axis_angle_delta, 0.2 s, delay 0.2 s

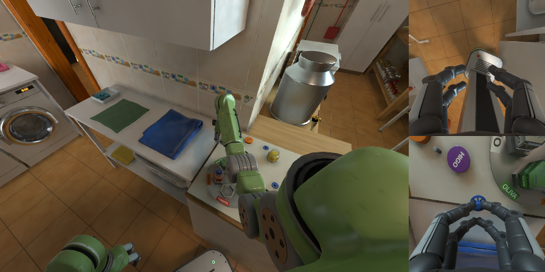R 584 -381 96, 1 -1 -100, -70 71 -1, 6, tips 18 -8 146, 18 14 146, -18 4 147, -18 -6 147. L 244 187 98, 0 0 -100, 36 -93 0, 40, tips 18 28 147, 18 -28 146, -18 -28 146, -18 28 147. Base. Camera 105 -37 759, 60 -30 -74, -45 -89 0

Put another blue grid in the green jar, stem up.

right position: -9.0 4.3 3.1; rotation: 0.11 0.16 0.98 4.2; gripper: 0.0; thumb: 0.0 1.0 -0.4; index: 0.0 -1.5 -0.6; middle: 0.0 -1.8 -0.9; ring: 0.0 1.8 -1.0
left position: -0.1 0.0 0.0; rotation: -0.21 -0.98 -0.02 0.1; gripper: 4.0; index: 0.0 0.0 0.0; middle: 0.0 0.0 0.0; ring: 0.0 0.0 0.0
base: 0.0 0.0 0.0
